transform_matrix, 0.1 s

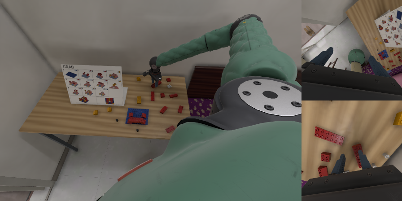R 651 -526 779, 0 0 -100, 100 -9 -1, 41. L 733 322 1315, 0 0 -100, 0 -100 0, 110. Head -39 54. Camera 119 -47 1551, 44 -37 -82, -63 -78 0
right matrix: 0.094 0.996 -0.005 0.651 0.996 -0.094 0.003 -0.526 0.003 -0.005 -1.000 0.779; gripper: 0.041
left matrix: 1.000 0.000 -0.002 0.733 0.000 -1.000 0.002 0.322 -0.002 -0.002 -1.000 1.315; gripper: 0.110
head: -0.683 0.949

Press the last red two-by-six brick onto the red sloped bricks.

right matrix: 0.024 1.000 0.001 0.668 1.000 -0.024 -0.001 -0.557 -0.001 0.001 -1.000 0.772
head: -0.681 0.949
